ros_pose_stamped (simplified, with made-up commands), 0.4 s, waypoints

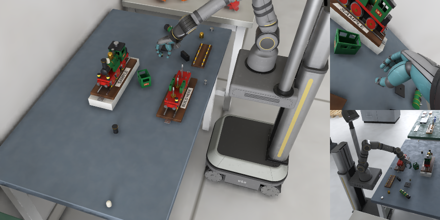R 496 171 93, 1 1 -100, 98 -19 0, 25, tips 12 21 105, 20 57 105, 5 58 105. Base. Camera 117 1343 1061, 21 -64 -74, -95 -30 -1
pose: {position: {x: 0.4965, y: 0.1709, z: 0.0931}, orientation: {x: -0.771, y: -0.636, z: -0.006, w: 0.004}}
gripper: {position: 0.0246}
thumb: {thumb_x: 0.0122, thumb_y: 0.0206, thumb_z: 0.1047}
index: {index_x: 0.0200, index_y: 0.0574, index_z: 0.1050}
middle: {middle_x: 0.0054, middle_y: 0.0581, middle_z: 0.1051}
base: {forward: 0.0000, left: 0.0000, turn_left: 0.000}

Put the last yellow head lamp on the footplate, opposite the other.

pose: {position: {x: 0.5413, y: 0.0735, z: 0.0503}, orientation: {x: -0.798, y: -0.603, z: 0.001, w: -0.001}}
gripper: {position: 0.0248}
thumb: {thumb_x: 0.0124, thumb_y: 0.0207, thumb_z: 0.1039}
index: {index_x: 0.0199, index_y: 0.0572, index_z: 0.1050}
middle: {middle_x: 0.0053, middle_y: 0.0578, middle_z: 0.1051}
base: {forward: 0.0000, left: -0.0001, turn_left: 0.000}
